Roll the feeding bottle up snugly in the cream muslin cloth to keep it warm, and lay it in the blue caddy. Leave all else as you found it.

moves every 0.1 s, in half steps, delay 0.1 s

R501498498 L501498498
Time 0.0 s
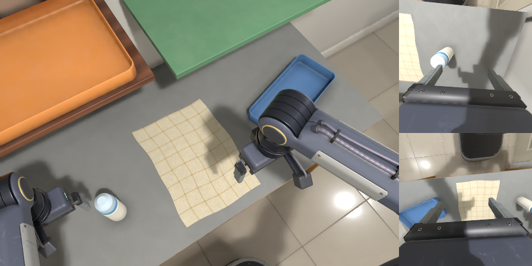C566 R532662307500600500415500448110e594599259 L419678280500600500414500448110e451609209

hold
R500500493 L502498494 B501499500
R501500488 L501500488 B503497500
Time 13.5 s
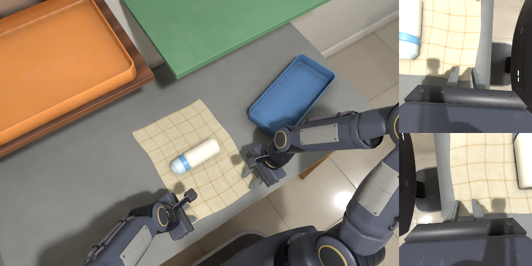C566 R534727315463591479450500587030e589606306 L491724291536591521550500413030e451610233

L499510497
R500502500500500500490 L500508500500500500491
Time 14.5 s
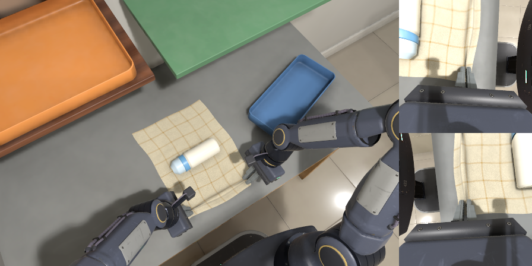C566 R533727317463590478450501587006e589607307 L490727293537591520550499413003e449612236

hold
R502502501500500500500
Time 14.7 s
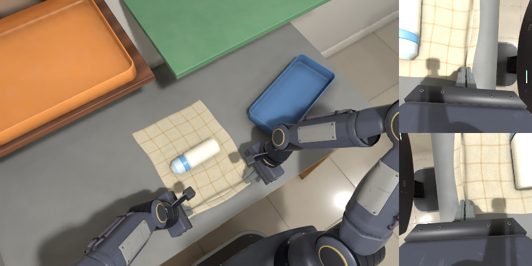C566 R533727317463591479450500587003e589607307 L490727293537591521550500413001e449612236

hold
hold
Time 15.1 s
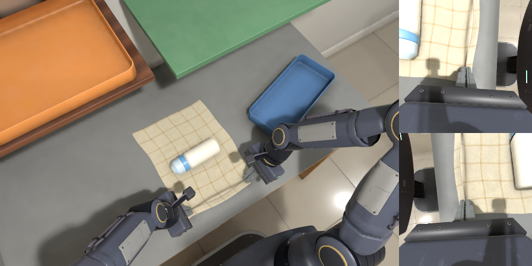C566 R533727317463590479450500587002e589607307 L490727293537591521550500413001e449612236

R475446541486502507500 L476448539501500484500
R472448546486500507500 L477448542499500483500
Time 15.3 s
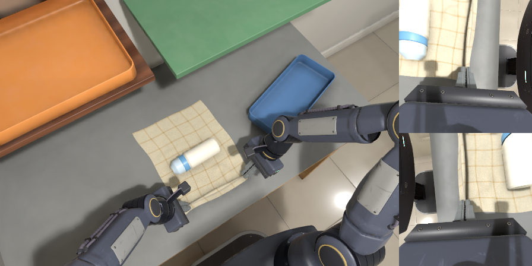C566 R531722321461589475450502587002e590607306 L487722297541589521550498413001e446613233

R469454554484500506500 L472454549497498483500
R467460557482502505500 L469460554495498482500
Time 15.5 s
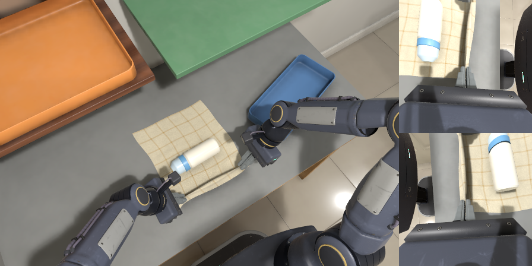C566 R528716326458586470450506587002e589607307 L485716302547586521549495413001e444614232

R463466564482502502500 L465466561492498483500
R461476566484500499500 L465474563491500485500
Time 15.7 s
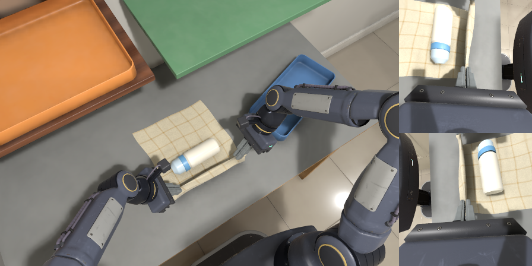C566 R524712333457583465451511586002e587609311 L481712308552583520550490414001e441617233

R463488564484500495500 L466486562489500488500
R465500561484500492500 L467498557484500492500
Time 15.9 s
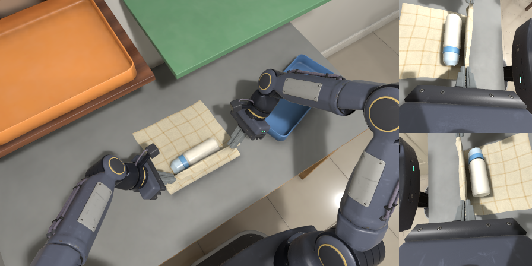C566 R520709340457581459451517585002e583612316 L477709315557580517549483414001e439621238

R470514552484498487500 L470510552480500494500
R477528542483498482500 L476520544477502495500e496560572
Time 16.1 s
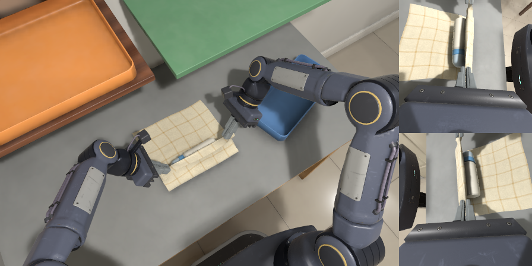C566 R516709347460579454452524584002e578617322 L473709321560579512548477416001e438625245

R486538524484498480500 L484532528476502496500
R492540509486498481500 L493538514475504498500
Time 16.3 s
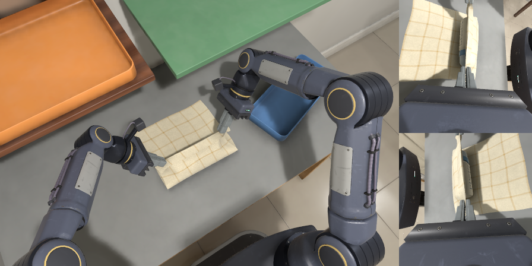C566 R513712352466579449453533582002e571624327 L470711327562579505547468418001e438631253

R496526502492498490500 L499524504484502499500
R500508500
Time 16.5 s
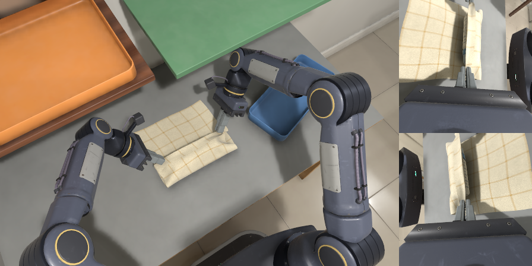C566 R512717353472578444455541579002e566630331 L469715329563578496545460420001e439637259

L501498496
hold
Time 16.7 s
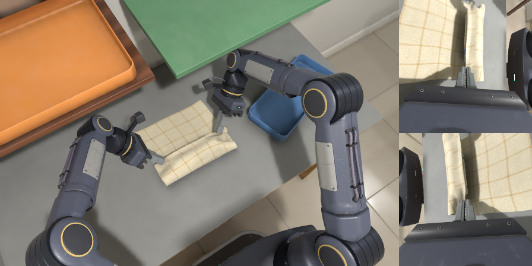C566 R512718354473577443455542578002e565631331 L469716329563578494545458422001e439638261

hold
hold
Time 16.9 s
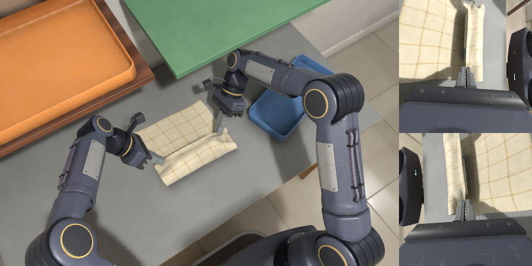C566 R512718354473578443455542579002e565631331 L469716329563578495545458421001e439638260

R501498498501500498518 L501498498500500500518
hold
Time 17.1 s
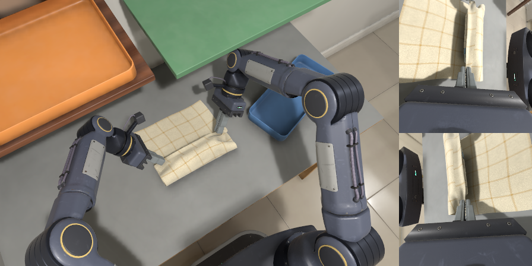C566 R512718354473578443455542579002e565631331 L469716329563578495545458421001e439638260

R501498498500500500500
R501500498
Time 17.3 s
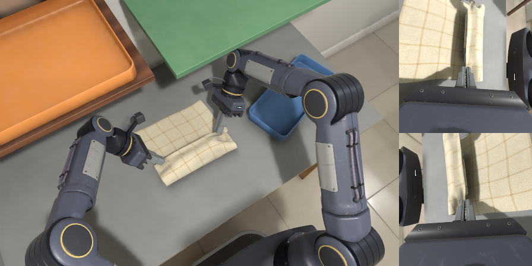C566 R512718354474578443455542579002e565631331 L469716329563578494545458421003e439638260

hold
hold
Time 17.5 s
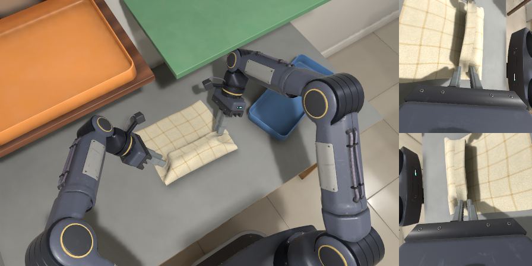C566 R512718354473578443455542579016e565631331 L469716329563578494545458422019e439638260

R501498498 L501498498500502500504
R503482502502500501500 L487484491
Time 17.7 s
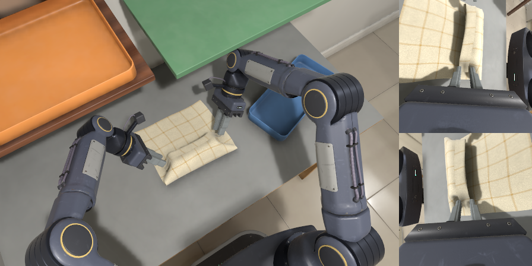C566 R512718354473578443455542579020e565631331 L469716329563578494545458422019e439638260

R506460506505500503506 L470462480500500500512
R497460479512500510500 L467458452
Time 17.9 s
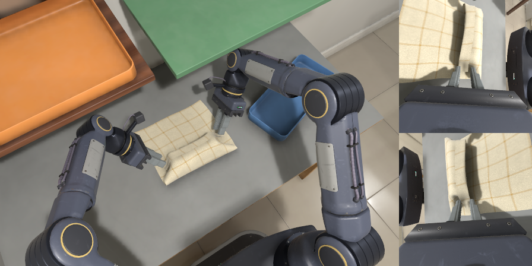C566 R512716354473578443455542579020e566630331 L468715328563578494545458421023e439638260

R482474440519500518504 L476472417500500500512
R475482419524500518500 L482480397
